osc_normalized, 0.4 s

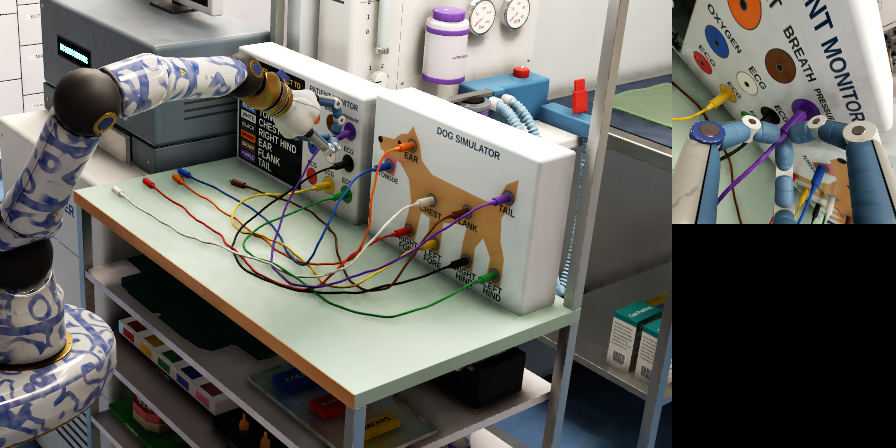R 637 -74 171, 81 1 -58, 30 -87 40, 10, tips 0 -13 133, 11 7 133, -11 6 132. Base. Camera -543 -1580 842, 57 72 -40, 80 -60 5

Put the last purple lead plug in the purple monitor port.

[0.000, 0.000, 0.000, 0.000, 0.000, 0.000, 0.96, 0.000, 0.032, 0.000, 0.000, -0.003, 0.002, 0.026, -0.016, 0.000, 0.000, 0.000, 0.000]
